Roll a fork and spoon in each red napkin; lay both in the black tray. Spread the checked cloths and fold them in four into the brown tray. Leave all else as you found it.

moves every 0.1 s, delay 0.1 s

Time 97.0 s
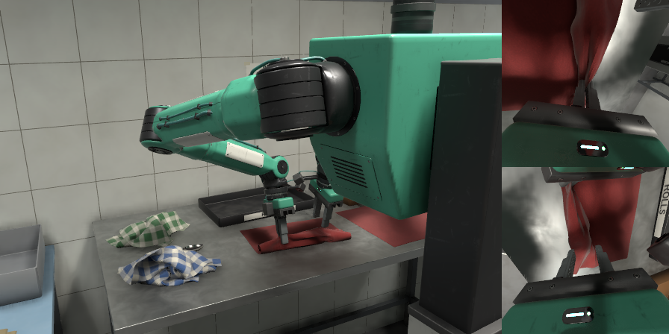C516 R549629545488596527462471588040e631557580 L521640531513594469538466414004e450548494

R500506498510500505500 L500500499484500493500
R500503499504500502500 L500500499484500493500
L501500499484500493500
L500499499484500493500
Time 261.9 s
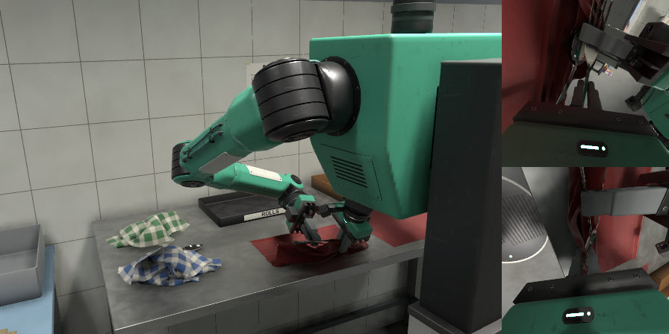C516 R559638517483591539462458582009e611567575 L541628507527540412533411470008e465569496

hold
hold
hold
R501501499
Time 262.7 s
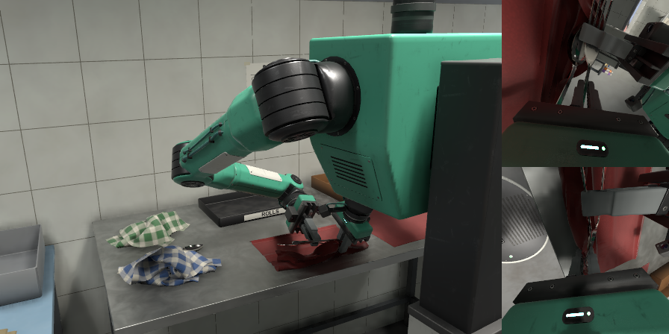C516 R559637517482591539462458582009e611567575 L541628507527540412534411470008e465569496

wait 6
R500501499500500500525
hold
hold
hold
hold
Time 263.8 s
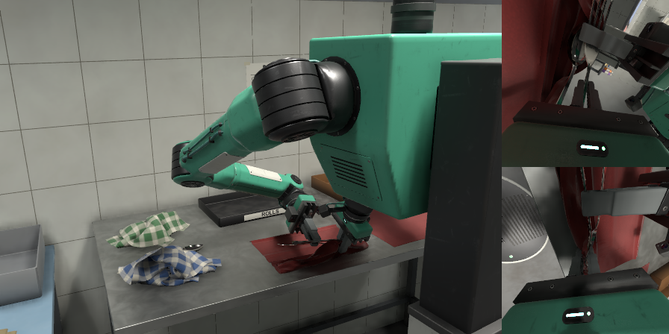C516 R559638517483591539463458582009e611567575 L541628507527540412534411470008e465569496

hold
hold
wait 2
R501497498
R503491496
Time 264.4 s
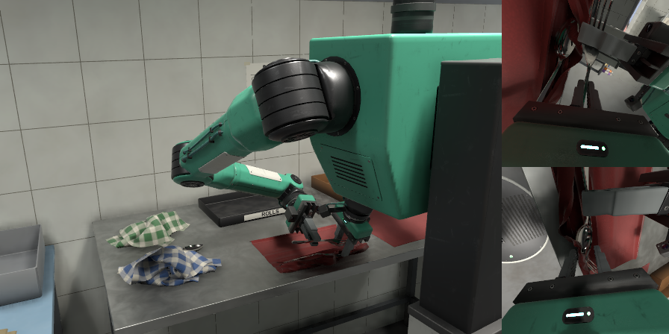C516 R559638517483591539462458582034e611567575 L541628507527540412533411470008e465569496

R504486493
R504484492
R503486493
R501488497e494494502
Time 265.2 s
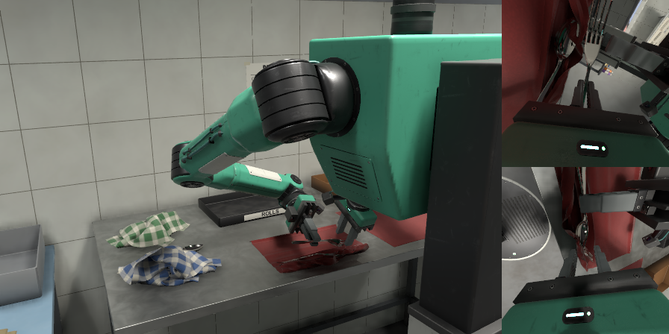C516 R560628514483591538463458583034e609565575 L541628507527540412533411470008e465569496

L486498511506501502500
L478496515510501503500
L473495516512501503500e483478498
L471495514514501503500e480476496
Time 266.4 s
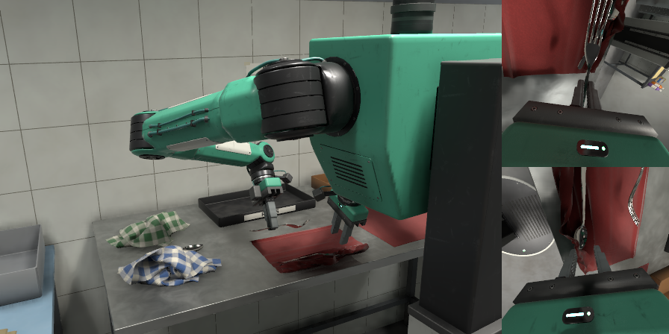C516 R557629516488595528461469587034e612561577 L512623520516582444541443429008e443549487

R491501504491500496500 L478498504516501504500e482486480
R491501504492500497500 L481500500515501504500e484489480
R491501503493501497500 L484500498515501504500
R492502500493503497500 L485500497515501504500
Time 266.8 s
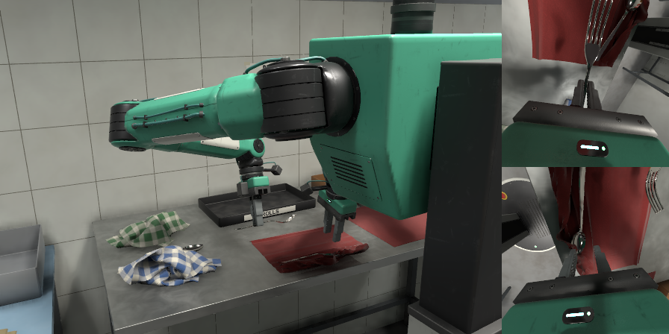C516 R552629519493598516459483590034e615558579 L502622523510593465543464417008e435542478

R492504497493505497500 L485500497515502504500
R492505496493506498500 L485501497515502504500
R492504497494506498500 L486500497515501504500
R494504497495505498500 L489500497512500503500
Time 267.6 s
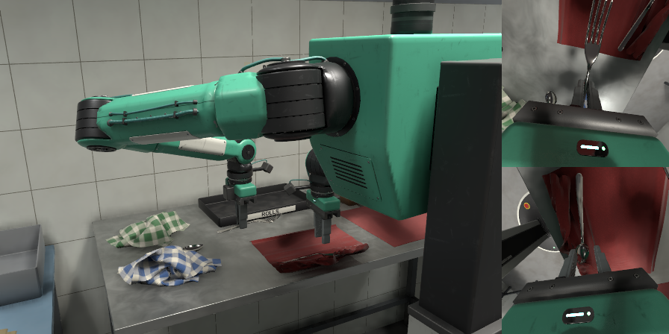C516 R546631518500600500470500595034e614560578 L491622521500600500541500409008e426538462

L501501499
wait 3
L502500499
hold
hold
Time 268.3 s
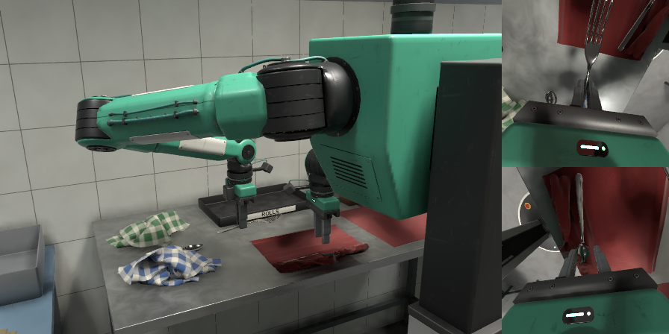C516 R546631518500600500470501595034e614560578 L491622521500600499541499409008e426538462

hold
R498504498500501500494
R495507497500503500500
R492509495501505500494
R490511495501507501500e489507495
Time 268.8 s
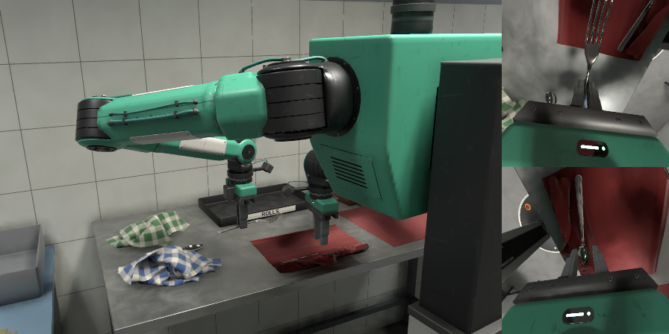C516 R545632517500600499471501596028e613561578 L491622521500600499541499409008e426538462

R490513495500507501500
R491514495500506500500
R493515496500504500500
R496516497500502500500
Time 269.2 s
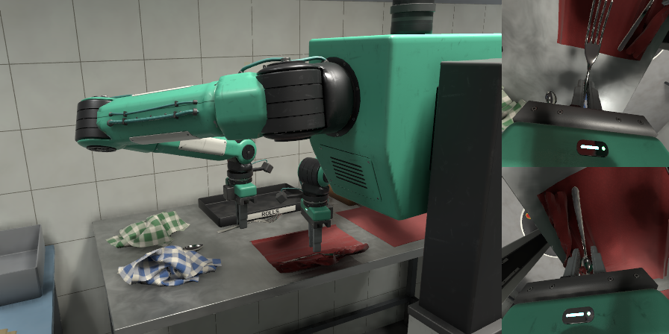C516 R541637516500600500481500598022e609565575 L491622521500600499541499409008e426538462

R499514499
R501511499
R501506500
R501502499500500501497
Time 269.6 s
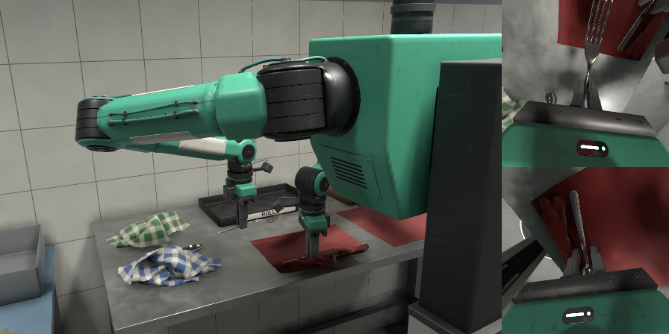C516 R540643515501600500483500599022e608568573 L491622521500600499541499409008e426538462

hold
hold
hold
hold
R500500500500500500497
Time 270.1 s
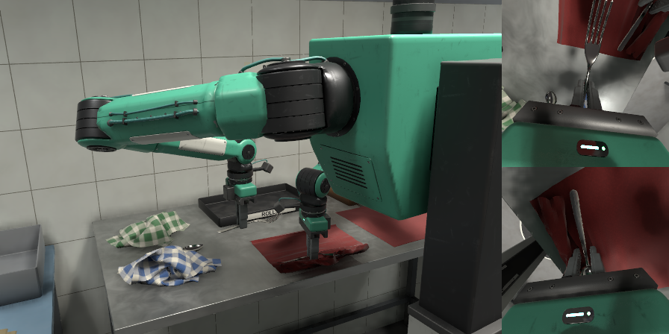C516 R540643515500600500483500599019e608569573 L491622521500600499541499409008e426538462

R500500500500500500497
R501501499500500500497
R501501499
R501501499500500500497
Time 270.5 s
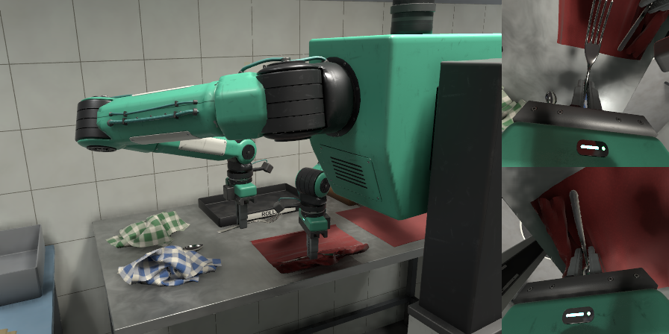C516 R540643515500600500483500599013e608569573 L491622521500600499541499409008e426538462

hold
R500501500500500500497
hold
R501500499500500500497
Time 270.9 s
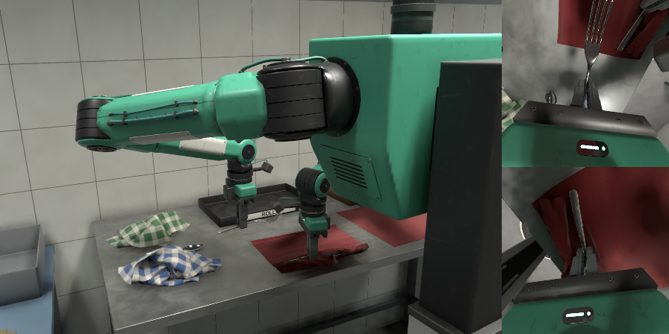C516 R539643515500600500483500599006e608569573 L491622521500600499541499409008e426538462

hold
hold
R500501500500500500506
hold
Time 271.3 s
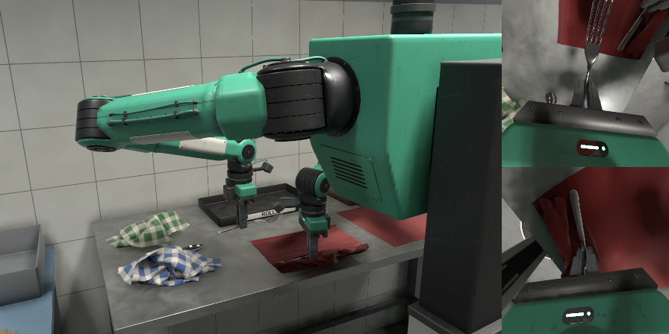C516 R540643515500600500483500599006e608569573 L491622521500600499541499409008e426538462

hold
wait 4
R500499502
R499497507500499500500
R499495512500498500500
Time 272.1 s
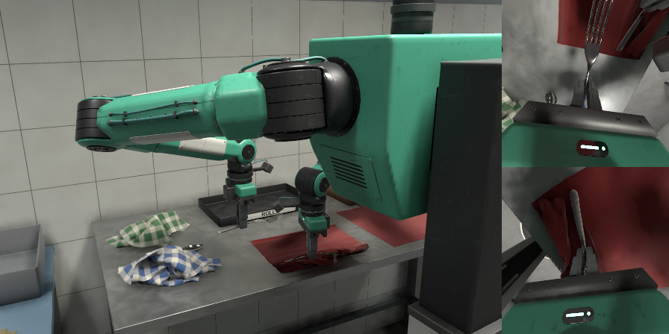C516 R539643516500600500483500599006e608568574 L491622521500600500541499409008e426538462

R499495516501496500500
R501495517501494500500
R503496517500493500500
R503497518500493500500
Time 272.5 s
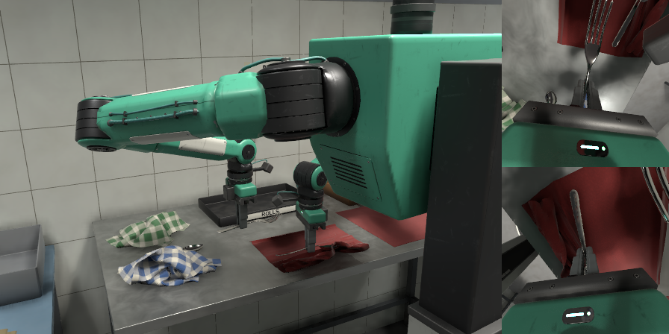C516 R539640523500600500476500597006e611564576 L491622521500600499541499409008e426538462

R503498518500493500500
R503499518500493500500
R502500518500493500500e507489505
R501504516500494500500e505491504
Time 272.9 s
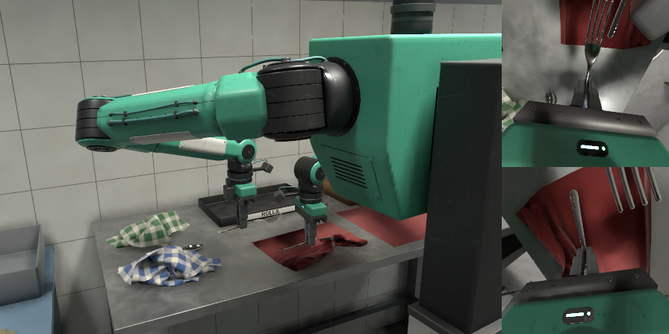C516 R540639530500600500467500594006e615560578 L491622521500600499541499409008e426538462

R501508514500495500500
R501509510
R500508504
R500505501
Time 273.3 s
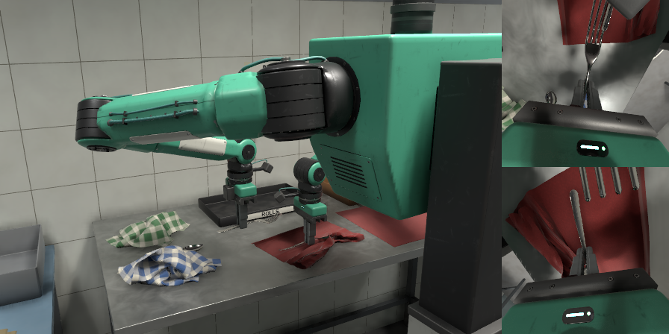C516 R540642537500600500460500592006e617558579 L491622521500600499541499409008e426538462

hold
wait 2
R501501499500499500516
hold
hold
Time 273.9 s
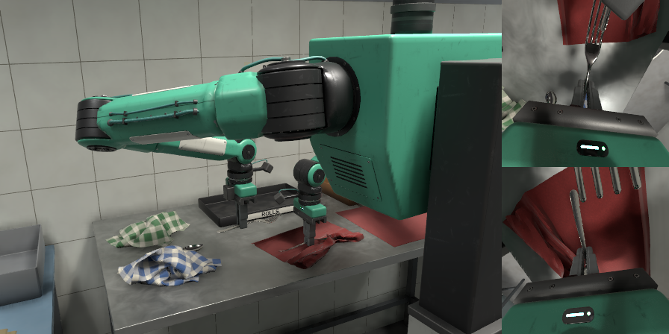C516 R540643537500600500460500592012e617559579 L491622521500600499541499409008e426538462

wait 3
R500500499
R500495499
R501488500
R501482500
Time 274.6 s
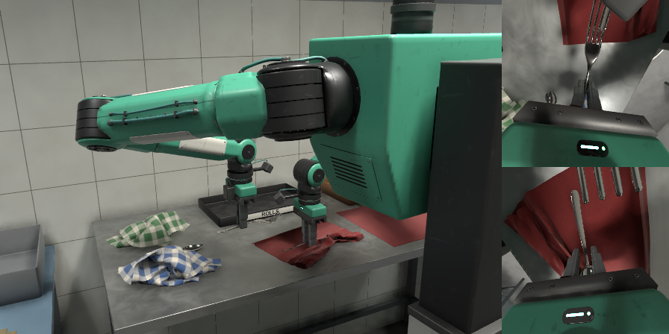C516 R540642537500600500460500591022e617558579 L491622521500600499541499409008e426538462

R501478499
R501485499
hold
hold
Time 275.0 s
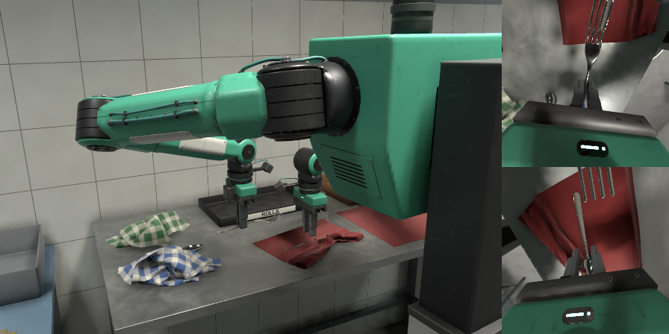C516 R540634537500600500460500592022e618554581 L491622521500600500541499409008e426538462

hold
R505499505500500500506
R510497513 L502501500
R515494522 L510502502
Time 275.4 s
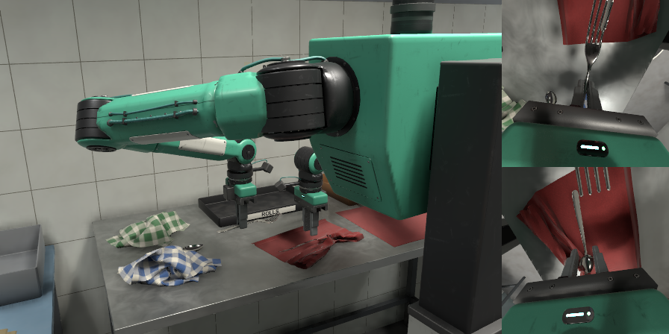C516 R541634538500600500460500591028e619554581 L491622521500600499541499409008e426538462

R519492527e526485505 L519504505
R521491530e530483505 L530506509
R522492530e531485503 L539508511
R521496530e529488501 L543509512501501500500
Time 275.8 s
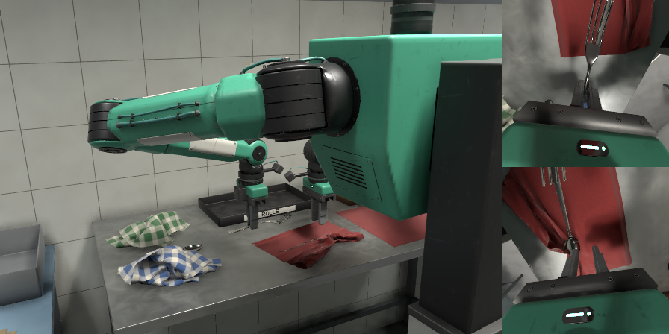C516 R550630550500600500460500592028e630548583 L501624524500600499541499409008e429540469

R519500531 L543509512
R516506532 L541509512e527509535
R514510531 L541510512e529510534
R512510525 L540513512500501500500
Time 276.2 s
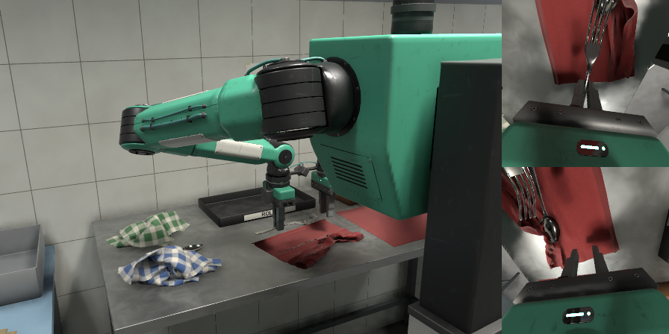C516 R557630563500600500460500591028e642544582 L517627529500600500541500409008e440546484

R508507518 L538516512
R504503509 L531514510
L521511506
L510506502
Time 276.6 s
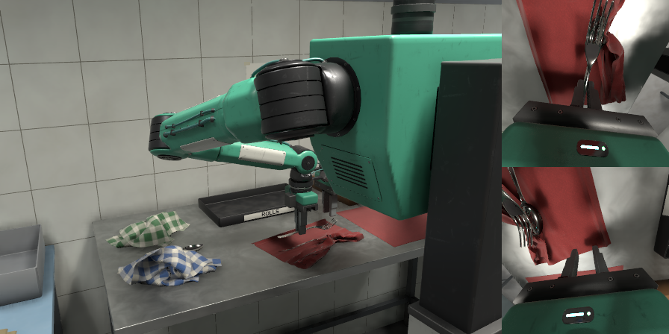C516 R561633571500600500460500591028e646544582 L534633534500600500540500408008e453552495

hold
hold
R500501499
hold
L500500500
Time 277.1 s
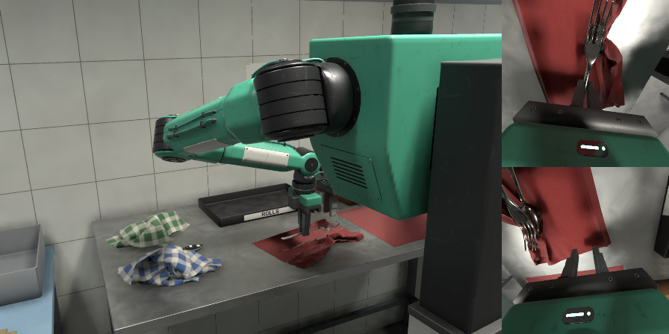C516 R561633571500600500460500591028e646544582 L536635535500600500540500408008e455554497

L499500500
hold
hold
hold
R504500491500500500497 L500502499
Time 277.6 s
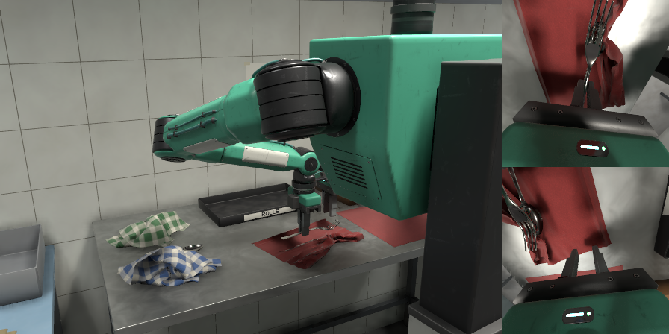C516 R561633571500600500460500591028e646544582 L536635535500600500540500408008e455553497

R509500482 L500505499
R515500471500500500497 L500508498
R519500464 L501510498
R520503462500500500497e511503497 L501511499
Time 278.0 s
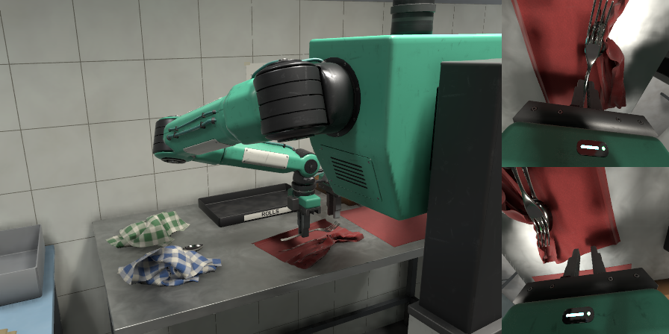C516 R564633564500600500460500591022e649545581 L536636535500600500540500408008e455555497

R519506464e508504497 L501511499
R516509471500500500497 L500509499
R511509480 L500507499
R506506489500500500497
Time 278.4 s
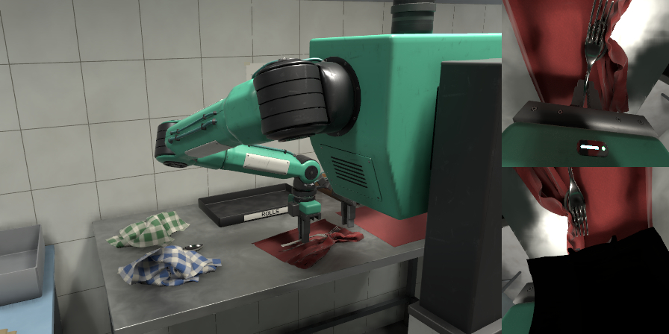C516 R572635549500600500460500591016e653547579 L536641535500600500540500408008e456557496

hold
R500501499500500500497
hold
R500500499500500500497
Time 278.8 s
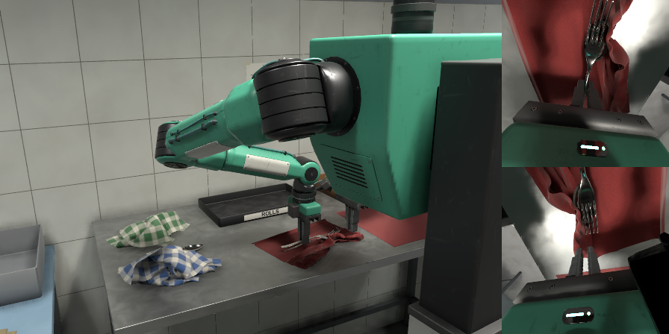C516 R574637547500600500460500592010e653549579 L536641535500600500540500408008e456557496

L500501499
hold
L500502499
hold
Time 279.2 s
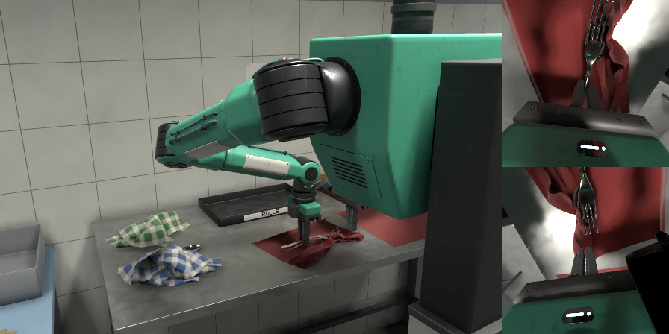C516 R574637547500600500460500592004e653549579 L536641535500600500540500408008e456557496

R500501499
hold
hold
hold
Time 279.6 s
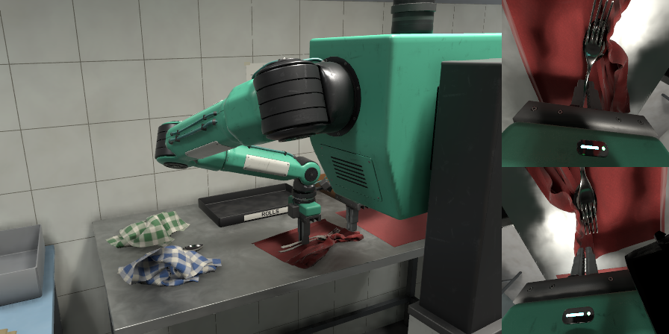C516 R573637547500600500460500592004e653549579 L536641535500600500540500408008e456557496

hold
R500506499 L500501499500500500508
R500512499
R500514499
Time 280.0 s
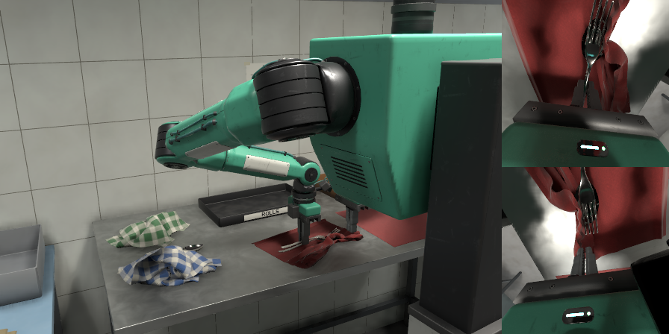C516 R573638547500600500460500592004e653549579 L536642535500600500540500408008e457557496

R500512499
R500510499 L501503499
R500507499 L501505499
R500505499 L500506499
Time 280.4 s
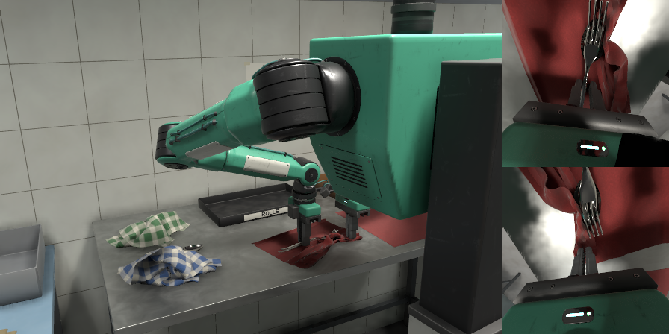C516 R573643547500600500460500592004e652552578 L536642535500600500540500408016e457558496

R500503499 L500505499
R500502499
hold
hold
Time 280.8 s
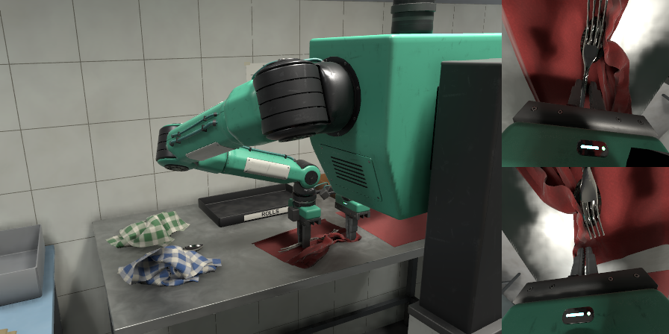C516 R573644547500600500460500592004e652553578 L536644535500600500540500408016e457559496

hold
L500501499500500500495
hold
L500501499500500500497
hold
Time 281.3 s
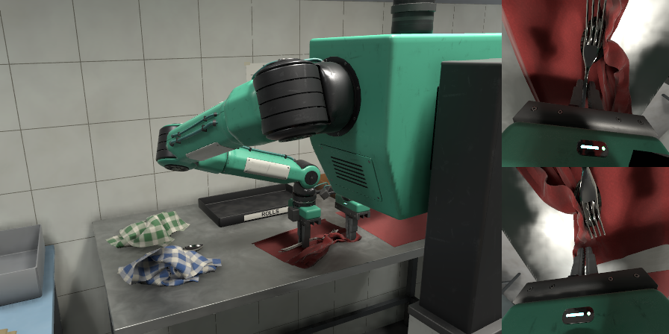C516 R573644547500600500460500592004e652553578 L536644535500600500540500408011e457559496

L500500499500500500497
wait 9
R500502499
hold
L499499500
L497497501
L494496502
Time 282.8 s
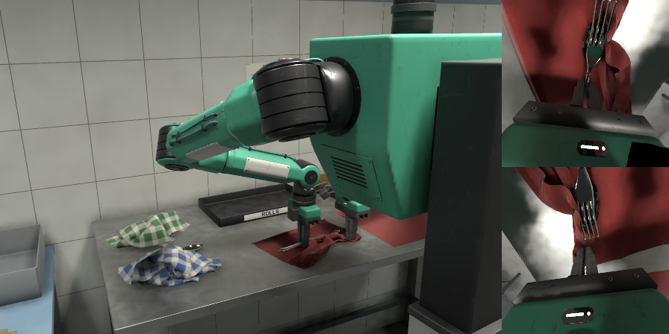C516 R573644547500600500460500592004e652553578 L536643535500600500540500408008e457559496

L492496503
L490497503
L489498504
L489499504
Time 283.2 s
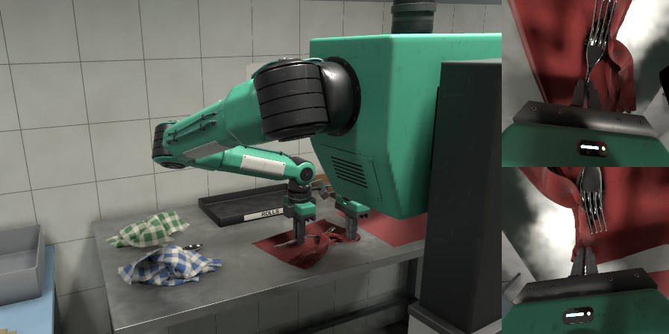C516 R573644547500600500460500592004e652553578 L532642536500600500540500408008e455557495

R501502499 L489498503
L489498503
L490499503
L490499503e495494498
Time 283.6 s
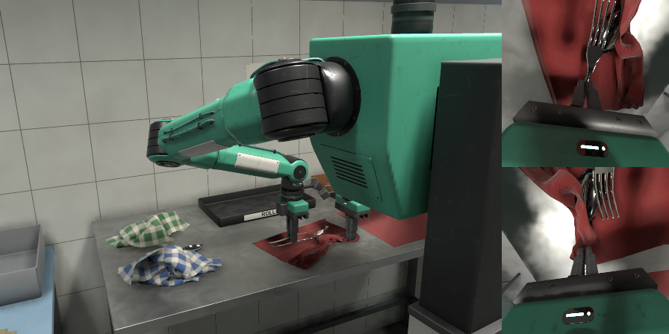C516 R573644547500600500460500592004e652553578 L527641538500600500540500408007e452556493

L490499503e495494498
L492499502e496496498
L494500501
L497500501
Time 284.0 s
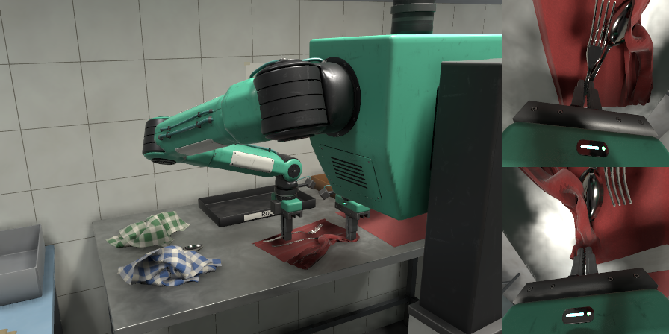C516 R573644547500600500460500591004e652553578 L524640540500600500540500408007e450554492

L499500500
hold
hold
L496495501
L490490503
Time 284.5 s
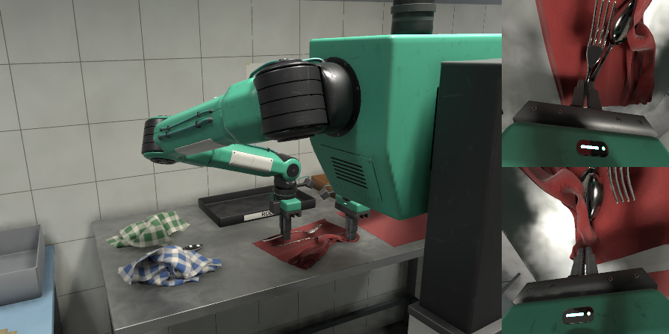C516 R573644547500600500460500591004e652553578 L523640540500600500540500408007e450553492

L482488505
L475489507
L470494509
L467499510
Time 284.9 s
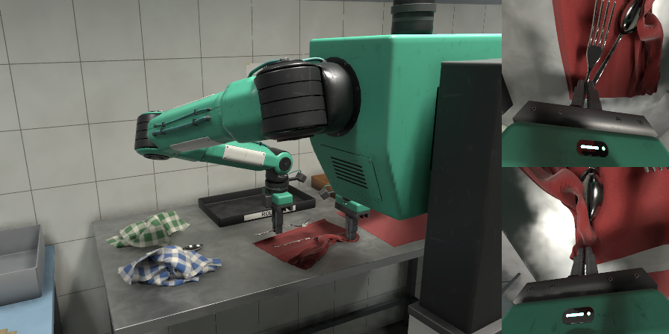C516 R573644547500600500460500591004e652553578 L515636543500600500540500408007e446550489

L466502509
L466502509
L467502509e491495490
L467501510e492493492
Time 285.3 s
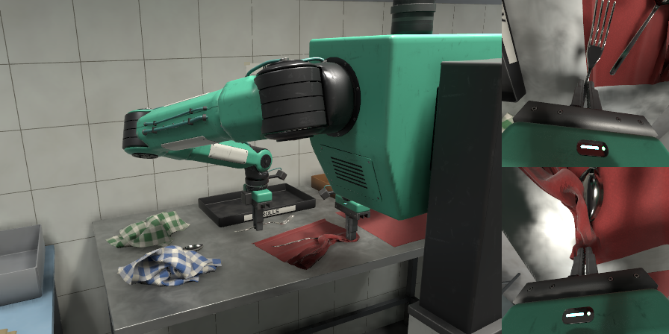C516 R573644547500600500460500591004e652553578 L501635547500600499540499408007e441548484

L467501510e493495492
L467502509e494498492
L467502509e495498493
L468503509e496499495
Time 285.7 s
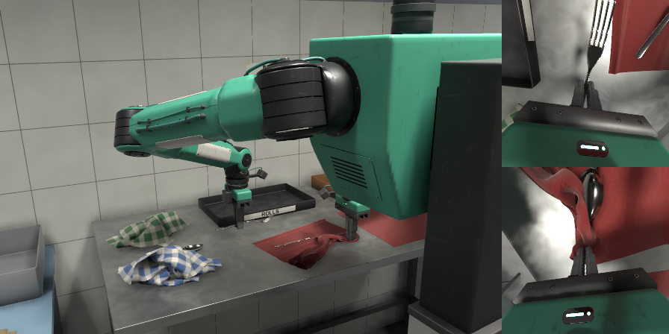C516 R573644547500600500460500592004e652553578 L488636551500600499540499408007e438546481

L471509509e498503496
L476516507e501507498
L485518504501500501500
L493517501
